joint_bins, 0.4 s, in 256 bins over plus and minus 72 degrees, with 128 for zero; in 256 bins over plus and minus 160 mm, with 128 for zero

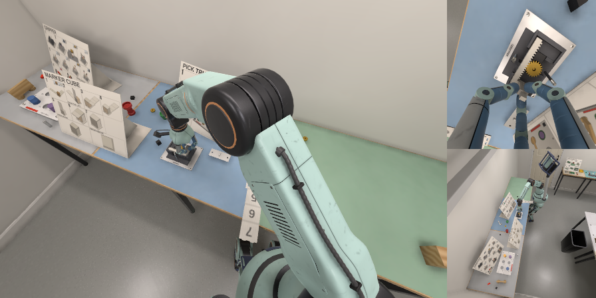R joints -44 45 80 -5 50 63, 407 415 78, -2 1 -100, 96 -28 -2, 11, tips 0 -13 146, 12 7 146, -12 7 146. Torso joints 274. Base. Head 5 59. Camera 40 216 706, 52 5 -86, 10 -100 0

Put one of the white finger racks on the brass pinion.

128 128 128 128 128 128 43 128 121 129 135 132 129 121 132 129 128 128 128 128 128 128
